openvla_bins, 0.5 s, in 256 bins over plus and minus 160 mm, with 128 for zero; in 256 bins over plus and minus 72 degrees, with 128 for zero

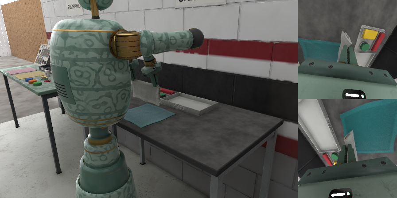R 38 -86 1364, 23 86 46, -74 47 -49, 6. L -99 -133 1519, 23 85 47, 73 -47 50, 4. Base. Camera 546, -4 -94 -33

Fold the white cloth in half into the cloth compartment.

128 128 128 128 128 128 17 128 128 128 128 128 128 3 128 105 128
